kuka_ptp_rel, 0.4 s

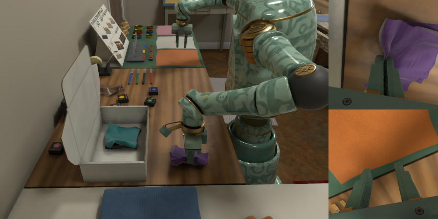R joints 94 77 -91 119 116 -102 -15, 418 -368 113, 0 -1 -100, -100 1 0, 35. L joints 77 108 -97 131 96 -75 59, 263 458 46, 0 0 -100, 20 -98 0, 3. Torso joints 267. Base. Camera 224 1051 648, 17 -81 -57, -98 -20 0

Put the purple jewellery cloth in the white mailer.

L: PTP_REL {A1 0.05, A2 0.19, A3 0.88, A4 0.35, A5 0.91, A6 -0.91, A7 0.30}
L: GRIP(0.0)
